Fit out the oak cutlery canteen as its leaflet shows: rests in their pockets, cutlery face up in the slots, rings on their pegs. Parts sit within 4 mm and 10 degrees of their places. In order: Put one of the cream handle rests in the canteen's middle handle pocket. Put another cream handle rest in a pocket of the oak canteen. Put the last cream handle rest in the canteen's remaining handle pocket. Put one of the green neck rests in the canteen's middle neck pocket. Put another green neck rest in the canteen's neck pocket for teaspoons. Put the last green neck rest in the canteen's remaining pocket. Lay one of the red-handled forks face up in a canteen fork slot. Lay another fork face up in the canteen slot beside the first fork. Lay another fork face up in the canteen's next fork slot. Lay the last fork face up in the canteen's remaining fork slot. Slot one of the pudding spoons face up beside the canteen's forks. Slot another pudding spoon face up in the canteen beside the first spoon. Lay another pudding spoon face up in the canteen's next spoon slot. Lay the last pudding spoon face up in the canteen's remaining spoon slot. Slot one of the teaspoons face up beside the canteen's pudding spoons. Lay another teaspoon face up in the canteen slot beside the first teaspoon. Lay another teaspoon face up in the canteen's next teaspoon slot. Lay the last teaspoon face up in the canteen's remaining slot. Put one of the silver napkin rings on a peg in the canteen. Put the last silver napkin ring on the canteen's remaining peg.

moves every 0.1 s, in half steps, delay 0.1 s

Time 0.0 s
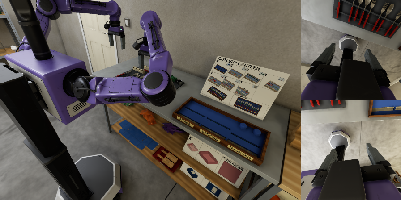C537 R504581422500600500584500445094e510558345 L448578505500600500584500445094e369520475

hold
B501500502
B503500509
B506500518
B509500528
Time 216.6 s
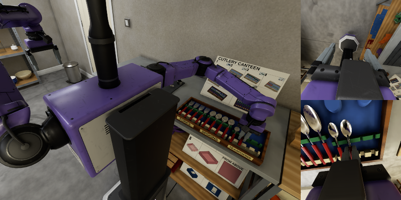C537 R623645369504600504575500434011e573578434 L378578421500600500567500574094e395520339

R500514500
R500510500
hold
hold
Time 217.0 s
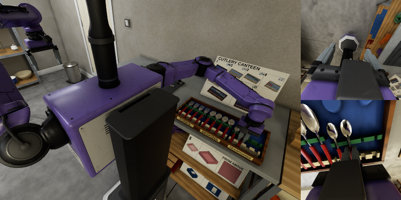C537 R623648369504600504575499434011e573578434 L378578421500600500567500574094e395520339

hold
R502500500500500500500
hold
hold
hold
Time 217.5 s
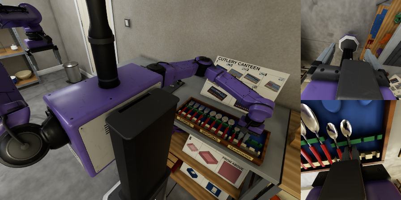C537 R623648369504600503575499434011e573578434 L378578421500600500567500574094e395520339

R500500500
hold
hold
hold
R500500500500500500514
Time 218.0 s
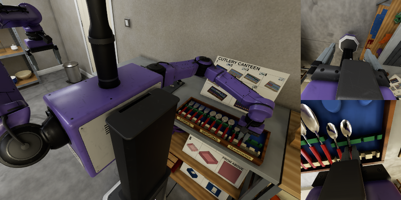C537 R623648369504600503575499434011e573578434 L378578421500600500567500574094e395520339

hold
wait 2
R500498500
R500486500502500500500
R498472502
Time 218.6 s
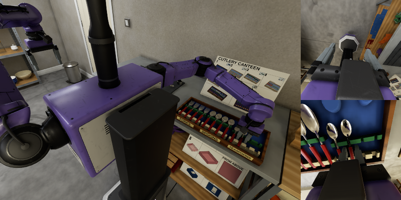C537 R623648369504600503575499434025e573578434 L378578421500600500567500574094e395520339

R491458513
R479454530
R460460561
R441472589
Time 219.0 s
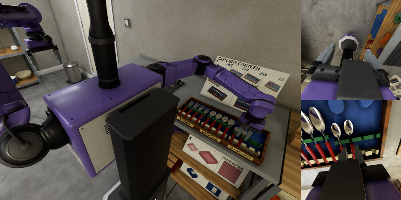C537 R622642371504600504575500434025e571577437 L378578421500600500567500574094e395520339

R429486608500500502500
R424494615
R424498615
R426500615500500502500
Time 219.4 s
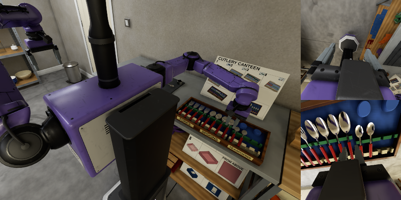C537 R611638387504600504575499434025e559578452 L378578421500600500567500574094e395520339

R424502615
R424502617
R424500617500500502500
R426500617
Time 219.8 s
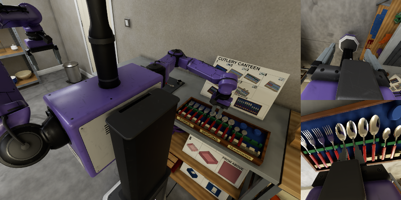C537 R598638407504600503575499434025e538579466 L378578421500600500567500574094e395520339

R424502615
R424500613500500502500
R422500613
R420500613e362484491
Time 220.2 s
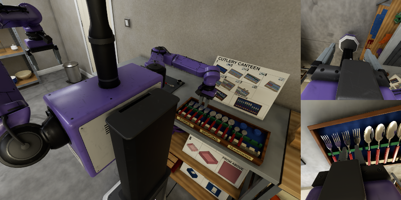C537 R585638427504600503575499434025e513578471 L378578421500600500567500574094e395520339

R417500611500500502500e365486480
R415500610e372486469
R415500608e381478462
R413502606500500502500e391476455
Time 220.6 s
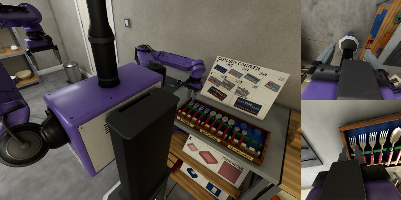C537 R571638446503600502575499434025e490575469 L378578421500600500567500574094e395519339

R410500602e404478452
R406500601e410480447
R406498599e418482446
R404502597500498502500e432482449
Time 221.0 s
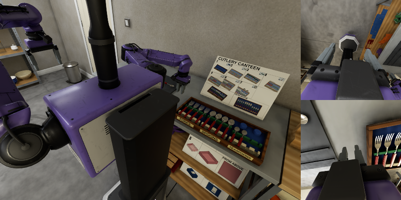C537 R556638464503600502575499434025e471572461 L378577421500600500567500574094e395520339

R402500595e440484450
R399500591498500502500e449486453
R395500590e455486455
R393500586e461488458
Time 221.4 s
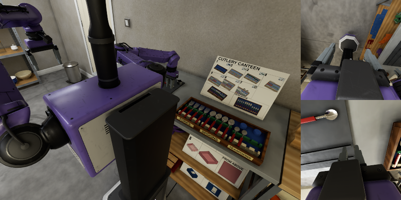C537 R539638480502600501575499434025e460569452 L378578421500600500567500574094e395519339

R390500584e468486461
R390500578e472490465
R388500576500498502500e477494470
R385500575e481496476
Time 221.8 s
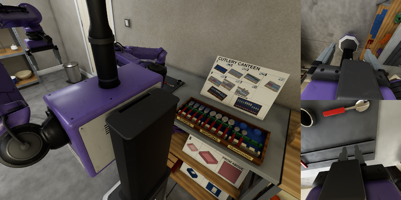C537 R520639495502600500575499434025e454567445 L378578421500600500567500574094e395520339

R385500573e486498481
R385502571500500502500e493500491
R383500571e498500496
R383500571e502500504
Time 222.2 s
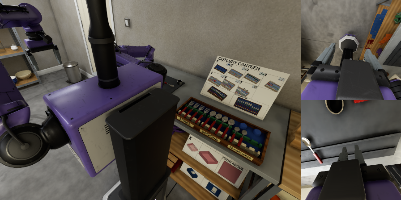C537 R503639506501600500575499434025e451567441 L378578421500600500567500574094e395520339

R383502571500500502500e507504511
R389506568e512510519
R400514563e517516524
R415520553e516520522
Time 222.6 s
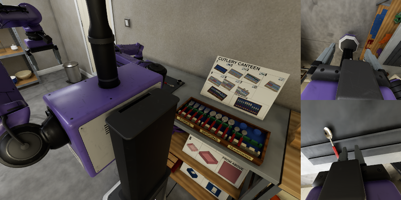C537 R480639520501600500575499434025e452567443 L378578421500600500567500574094e395519339

R442524536
R466524522
hold
hold
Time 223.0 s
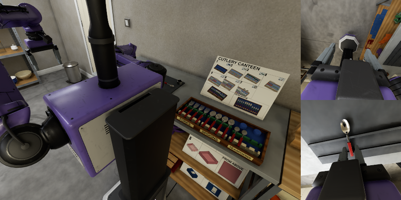C537 R468643527501600499575499434025e455571446 L378578422500600500567500574094e395520339

hold
hold
hold
R500510500
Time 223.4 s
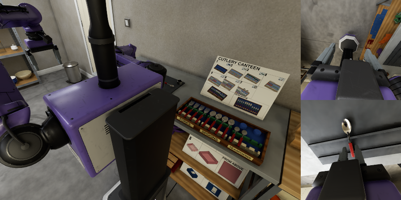C537 R468644528500600500575500434025e455571446 L378578421500600500567500574094e395520339

R498520498
R498534498500498500500
R500540498
R500536500
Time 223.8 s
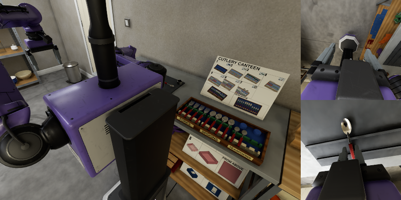C537 R467647527500600500575500434025e455573447 L378578421500600500567500574094e395520339

R500526500
R500514500
hold
hold
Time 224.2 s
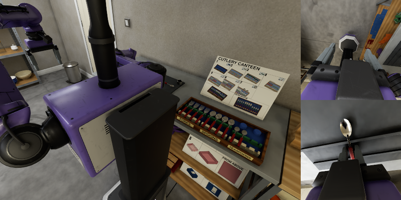C537 R468652527500600500576500435025e455575447 L378578421500600500567500574094e395520339

hold
R500500500500500500475
hold
hold
hold
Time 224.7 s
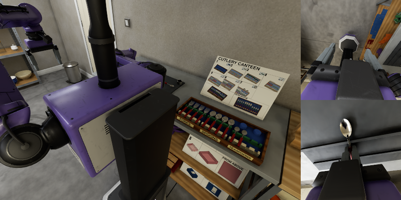C537 R467652527500600500576500435011e455575447 L378578421500600500567500574094e395520339

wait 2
R500494500
R500488500
R500474500e498490498
R500460500e498482496
R511448493e493474489
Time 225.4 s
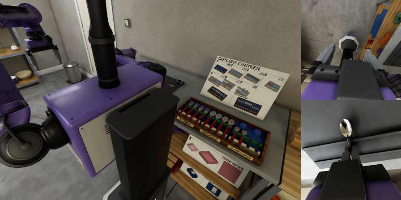C537 R467650528500600500576500435011e455574447 L378578421500600500567500574094e395520339

R534440478e488468483
R564446461e486464479
R593464444e483472474
R612482434e488480481
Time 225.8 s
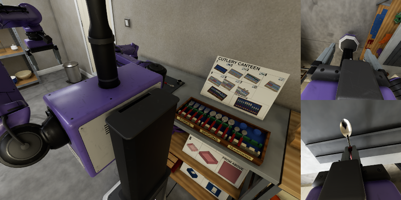C537 R474640524500600500576500435011e453569444 L378578421500600500567500574094e395520339

R621494429e493490489
R623498428e498496496
R623500426e505498506
R623500426e507500509
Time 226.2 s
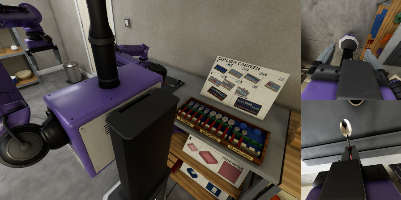C537 R494639512500600500576501435011e451566441 L378578421500600500567500574094e395520339

R621502425e514504519
R620500423e519506524
R618500421498502500500e521504528
R616500417e528504533
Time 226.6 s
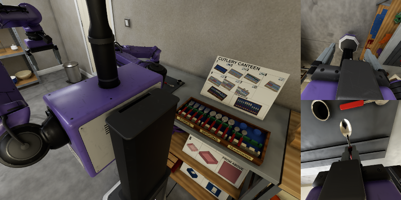C537 R515639499500600500576500435011e453566444 L378578421500600500567500574094e395520339

R611500414e532508537
R609500410e534512539
R607500408500500498500e541512542
R602500405e545514543
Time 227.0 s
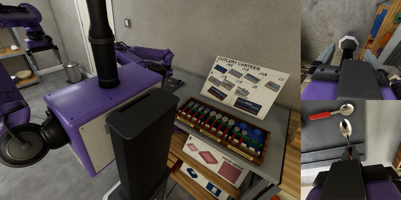C537 R532639486499600500575501434011e458567450 L378578421500600500567500574094e395520339

R600500403e553514547
R598500399e564518549
R598500399e574516552
R596498397e588520553
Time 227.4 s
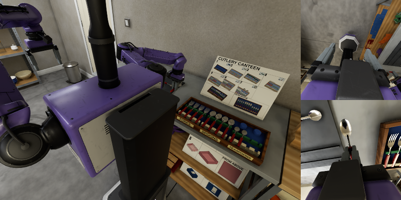C537 R549639470500600500575500434011e468570458 L378578421500600500567500574094e395520339

R593500395e594522550
R591500394e606524547
R587500390e613524540
R587498390e622524533
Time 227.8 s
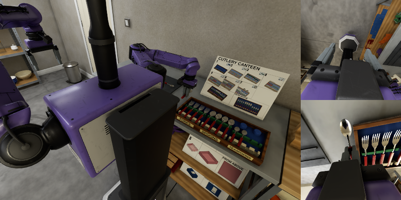C537 R568639449500600500575500434011e484573467 L378578421500600500567500574094e395520339

R585500388e633522522
R583500389e638520511
R582498387e639518501
R580498387
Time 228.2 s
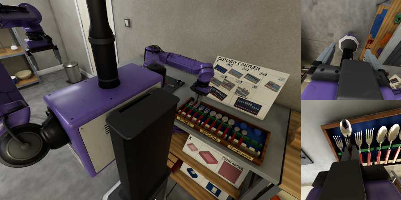C537 R582639430500600500575500434011e507577471 L378578421500600500567500574094e395520339

R580498385
R580500385500502500500
R580500385
R580500385
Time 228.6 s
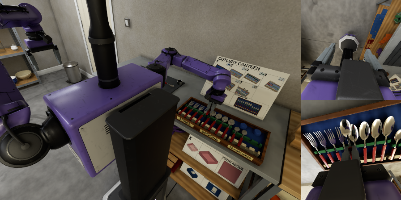C537 R596639410499600500575501434011e532578468 L378578421500600500567500574094e395520339

R580500385
R580500385
R580500385
R580502385
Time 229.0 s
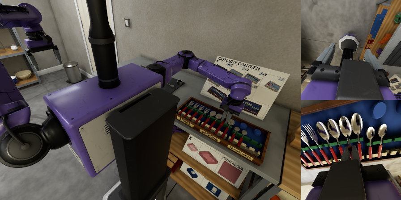C537 R610639390499600501575501434011e554578456 L378578421500600500567500574094e395520339

R580504385
R575508391
R566514404
R553520428
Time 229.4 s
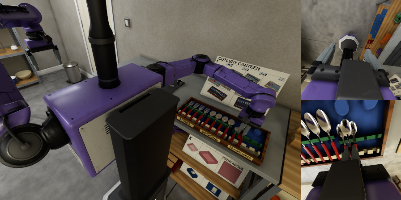C537 R623640371499600501575501434011e570576438 L378578421500600500567500574094e395520339

R535526454
R520522478
hold
hold
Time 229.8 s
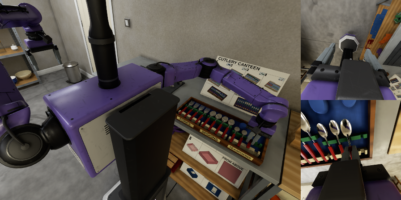C537 R629643362499600500575501434011e576577427 L378578421500600500567500574094e395520339

R500502502
hold
hold
R502508502500500498500
R502516502
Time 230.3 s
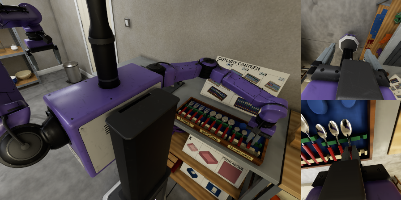C537 R629644362500600500575500434011e577577427 L378578421500600500567500574094e395520339

R502522502
R502520500
R500518500
R500516500
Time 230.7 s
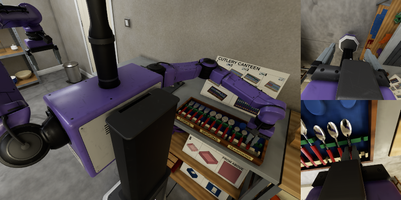C537 R629647363501600500575500434011e577578427 L378578421500600500567500574094e395520339

R500514500
R500510500
hold
hold
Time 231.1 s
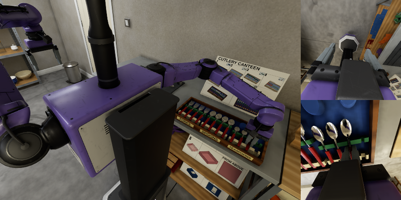C537 R629649363501600500575499434011e577578426 L377578421500600500567500574094e395520339

hold
R502502500500500500500
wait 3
R500500500
hold
hold
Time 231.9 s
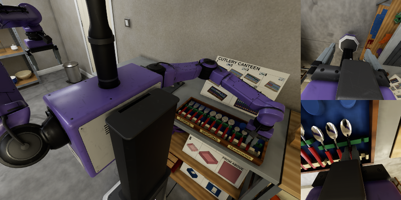C537 R629649363502600501575499434011e577578426 L378578421500600500567500574094e395520339

hold
R500500500500500500514
hold
hold
hold
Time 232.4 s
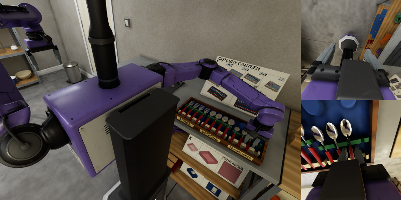C537 R629649363502600501575499434025e577578427 L378578421500600500567500574094e395520339

hold
R500498500500500502500
R498494498498500502500
R498482498
R494468505498502502500
R485452526500510500500
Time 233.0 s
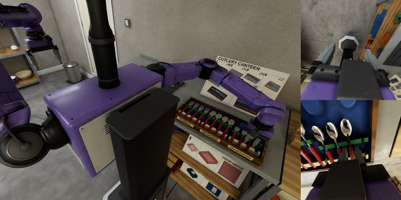C537 R629648363501600500575499434025e577578427 L378578421500600500567500574094e395520339

R468448554500520500500
R449456586500530500500
R435474608500534502500
R428490620502536502500
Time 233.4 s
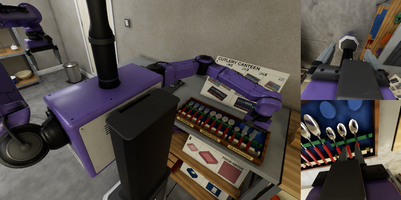C537 R625639370501600500568499427025e572576436 L378578421500600500567500574094e395520339

R427498623502536502500
R425500623502536502500
R425500623500536502500
R425500623500536502500
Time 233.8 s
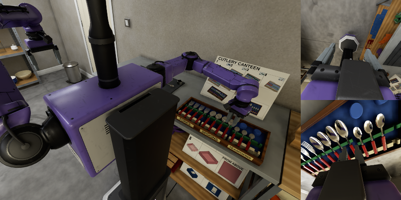C537 R613638391501600500551499414025e557578454 L378578421500600500567500574094e395520339

R425502625502536502500e378500567
R425502625502536502500
R427500625502536502500
R427500623502536502500
